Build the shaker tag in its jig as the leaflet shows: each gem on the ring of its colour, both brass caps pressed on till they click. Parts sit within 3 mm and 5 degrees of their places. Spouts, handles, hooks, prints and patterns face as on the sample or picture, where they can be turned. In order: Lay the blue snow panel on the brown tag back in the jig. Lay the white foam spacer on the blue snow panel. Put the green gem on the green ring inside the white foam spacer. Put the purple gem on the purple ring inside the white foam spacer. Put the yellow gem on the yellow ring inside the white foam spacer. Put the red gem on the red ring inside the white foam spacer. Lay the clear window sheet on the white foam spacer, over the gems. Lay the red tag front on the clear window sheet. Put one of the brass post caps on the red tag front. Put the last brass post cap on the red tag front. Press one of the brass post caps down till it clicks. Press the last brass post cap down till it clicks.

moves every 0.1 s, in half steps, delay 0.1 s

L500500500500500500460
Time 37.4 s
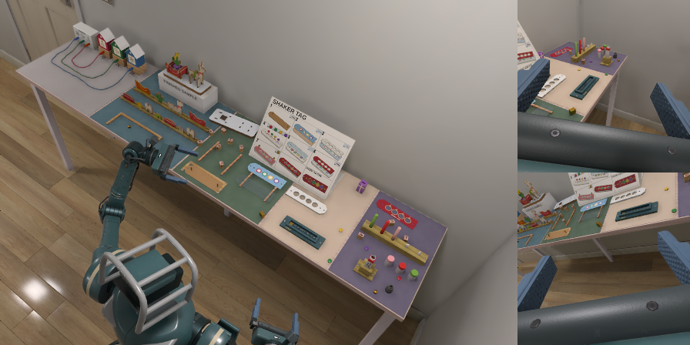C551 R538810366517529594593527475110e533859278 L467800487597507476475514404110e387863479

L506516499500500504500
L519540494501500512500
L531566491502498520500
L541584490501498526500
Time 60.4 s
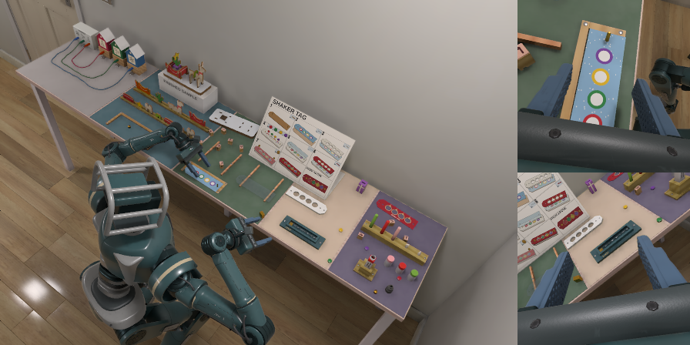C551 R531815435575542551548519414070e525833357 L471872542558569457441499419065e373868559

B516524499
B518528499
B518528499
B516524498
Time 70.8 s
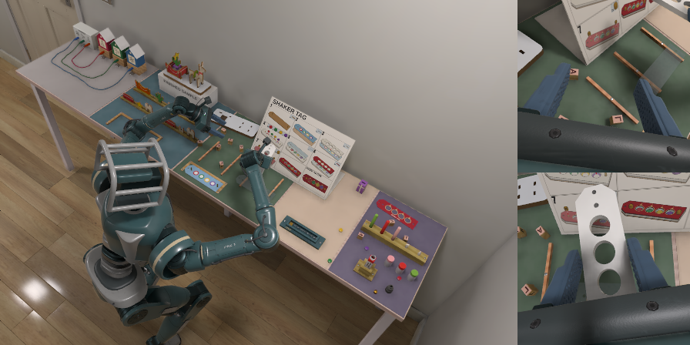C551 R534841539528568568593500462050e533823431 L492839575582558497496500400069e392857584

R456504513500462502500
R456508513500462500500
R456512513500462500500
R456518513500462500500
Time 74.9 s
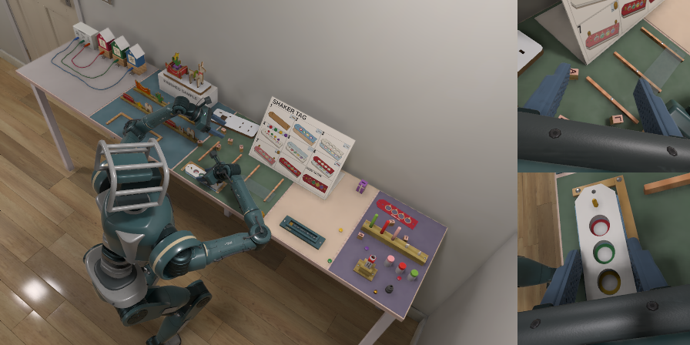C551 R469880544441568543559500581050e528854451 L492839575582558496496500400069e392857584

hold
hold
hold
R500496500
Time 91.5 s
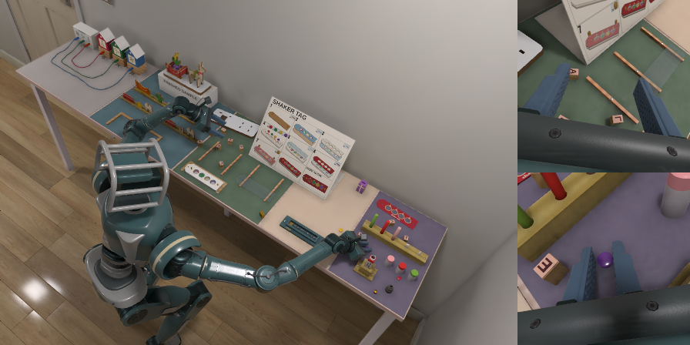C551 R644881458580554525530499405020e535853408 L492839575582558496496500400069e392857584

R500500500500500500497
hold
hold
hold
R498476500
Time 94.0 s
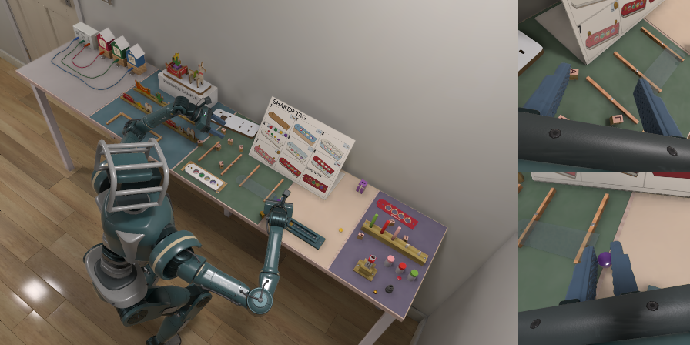C551 R548864504509554584600499490016e528850386 L492839575582558497496500400069e392857584

R393502545500462500500
R393508545500462500500
R393508543500464500500
R393508543500464502500
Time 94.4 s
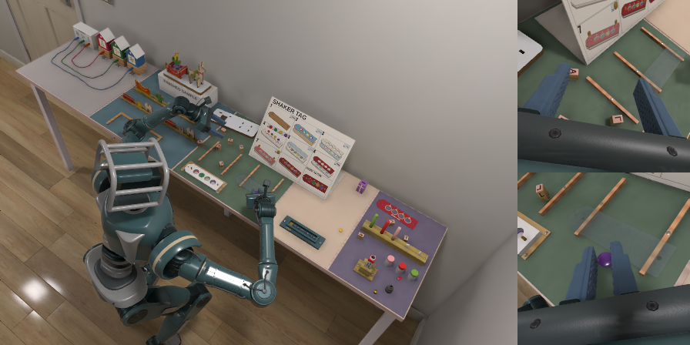C551 R525865514485554583598499519016e531852394 L492839575582558497496500400069e392857584

R393510543500462502500
R395512541500462500500
R399510540500466500500e509510571
R412508533500470500500
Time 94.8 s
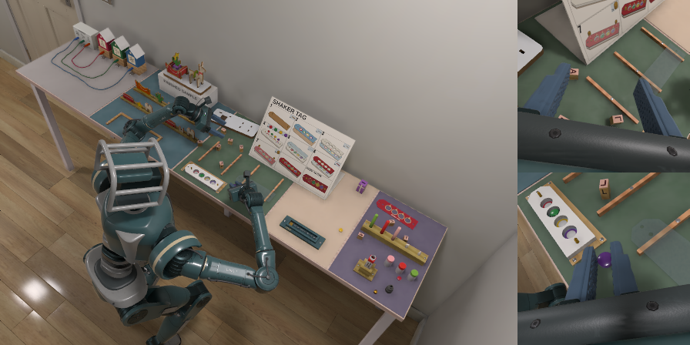C551 R501867523462554575589500545016e534856409 L492839575581558497496500400069e392857584

R429506527500474500500
R450504519500482500500
R466504513500488500500
hold
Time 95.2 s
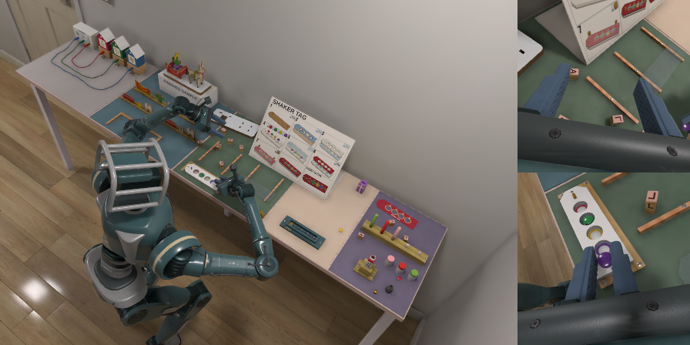C551 R487868528450555567580500560016e535857422 L492839575582558497496500400069e392857584

R496500502
hold
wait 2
R491512513
R479524526
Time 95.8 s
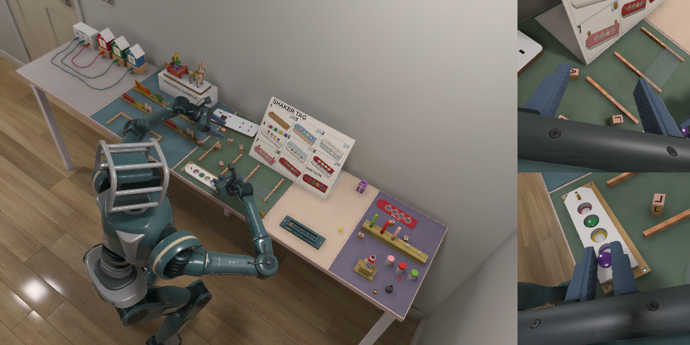C551 R486868529449555567579500561016e535858423 L492839575582558496496500400069e392857584

R477526528
R482526522
R488522515
R495520508
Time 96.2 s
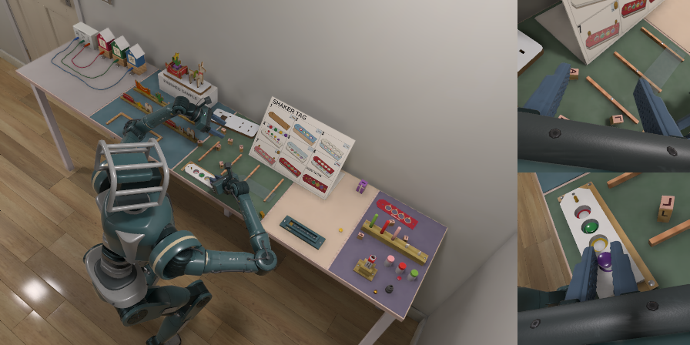C551 R482874534449555567579500561016e533860429 L492839575581558497496500400069e392857584

R498518504
R500516502
R500510500
hold
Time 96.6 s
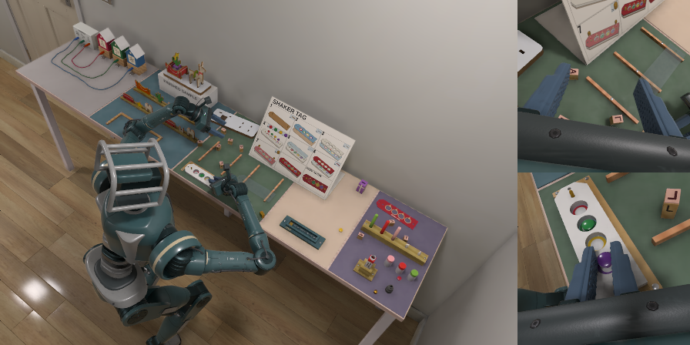C551 R481878535449555567579500561016e533862430 L492839575582558496496500400069e392857584

hold
hold
hold
R500500500500500500509
hold
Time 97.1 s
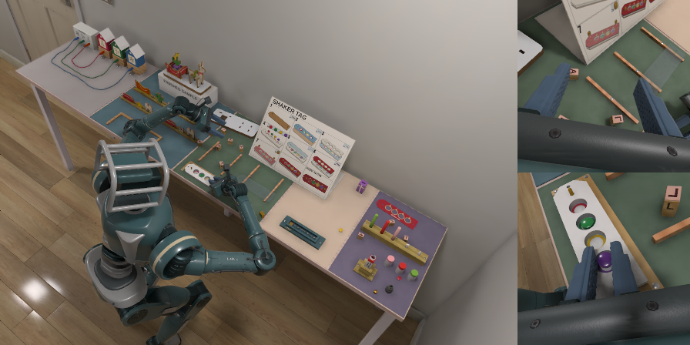C551 R481878535449555567579500561018e533863430 L492839575582558496496500400069e392857584

hold
hold
R502488500500500500505
R506468499
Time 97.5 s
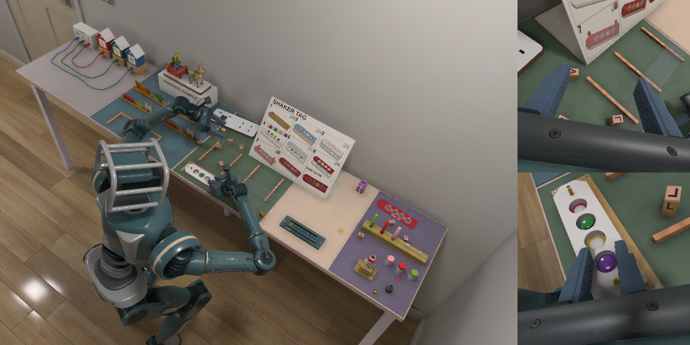C551 R481878535449555567579500561029e533863430 L492839575582558496496500400069e392857584

R527464489500506500500
R559478476500516500500
R582492466500522500500
R595498462500524500500
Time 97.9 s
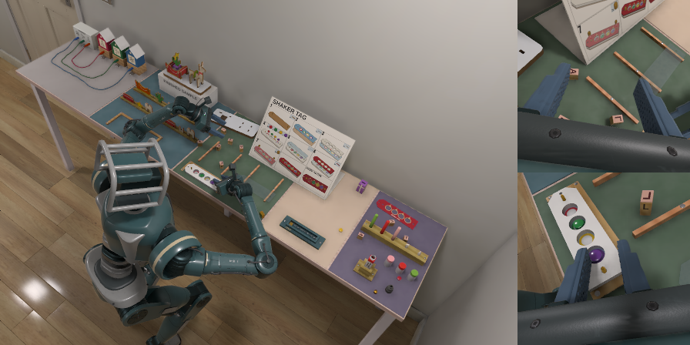C551 R490872532455555571584500554030e534859425 L492839575582558496496500400069e392857584

R599500460500526500500
R599500460500526500500e497484429
R599500460500524500500
R601500462500526500500
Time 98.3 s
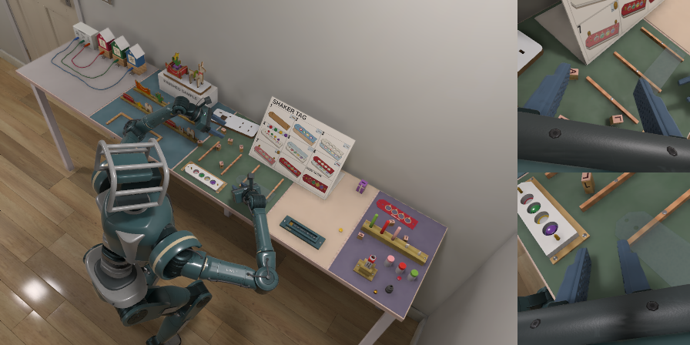C551 R512872523469555578593500537030e534857409 L492839575582558496496499400069e392858584

R599502460500526500500
R599500458500526500500
R599500460498526500500
R599500460498526500500
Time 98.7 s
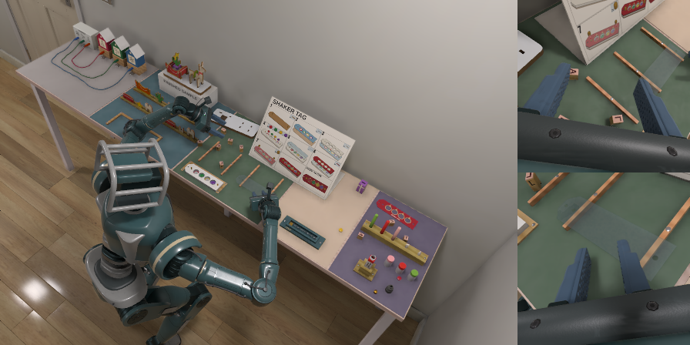C551 R533872514485555582598500518030e532855397 L492839575582558496496500400069e392858584

R601500458500524500500
R601500458500524500500
R601500458500526500500
R599500458500526498500
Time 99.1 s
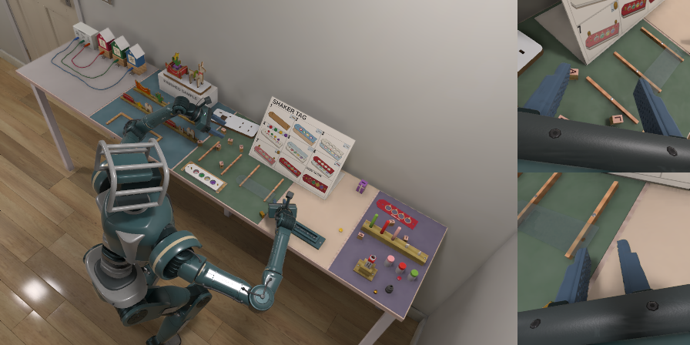C551 R556872504501555584600500499030e530854390 L492839575582558496496500400069e392858584

R599500458500526498500
R599498458500526500500e499490494
R599498456498526500500e502488500
R599500456498526500500
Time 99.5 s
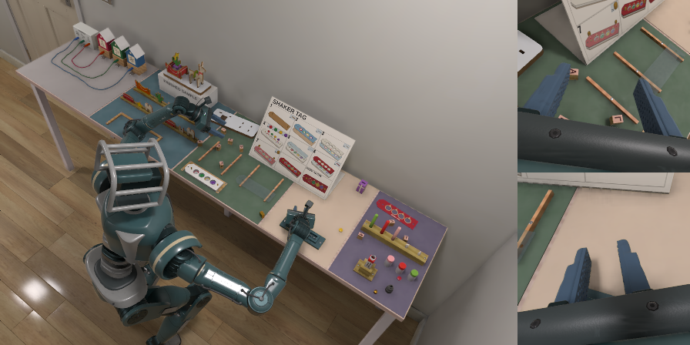C551 R578871495517555582598500480030e529852388 L492839575582558496496499400069e392857584

R597502458500526500500
R599498456500526500500
R599498456500526500500
R595500458500526500500
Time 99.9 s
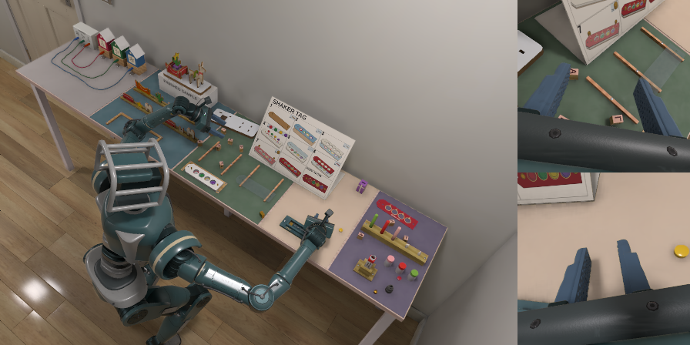C551 R599871485532555577592500461030e530852390 L492839575582558497496500400069e392857584

R584508465500524498500
R569516477500518498500
R547522489498512500500
R524524499
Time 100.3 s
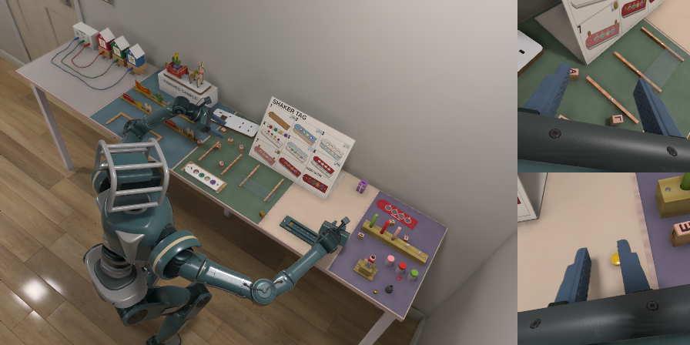C551 R616874478544555571585500448030e532852396 L492839575582558497496500400069e392857584

R508520503
hold
hold
hold
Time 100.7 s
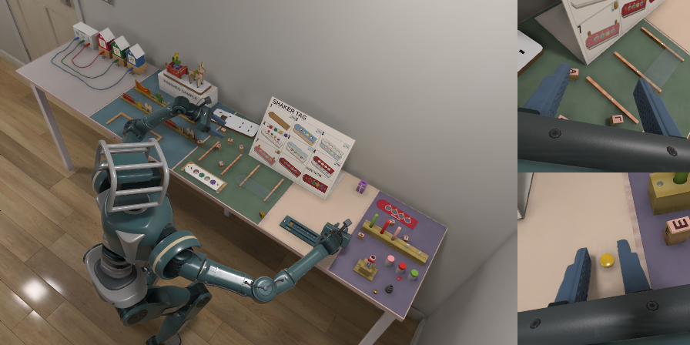C551 R618877478545556570584499446030e532853398 L492839575582558497496500400069e392857584

hold
hold
R502508502502500500497
R504518504502500500496
R505520507
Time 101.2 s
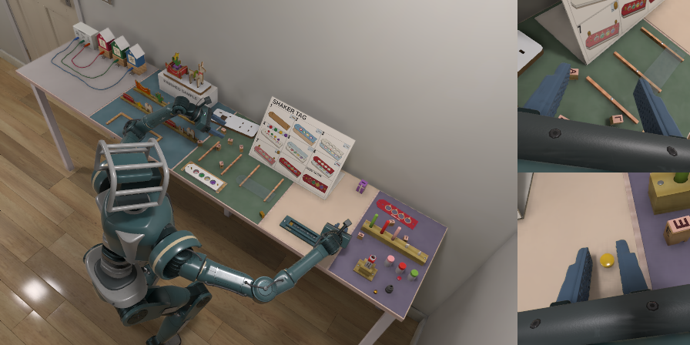C551 R619878479545555570584500446026e532854398 L492839575582558496496500400069e392857584

R503516506
R502510502
hold
hold
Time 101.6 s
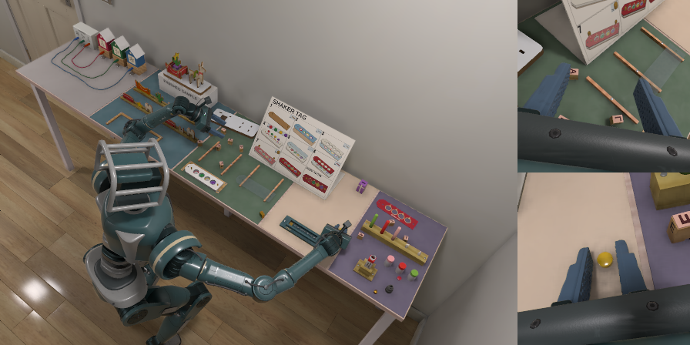C551 R619881480545555570584500446026e532855400 L492839575582558496496500400069e392857584

R500498500500500500497
hold
R500500500500500500497
hold
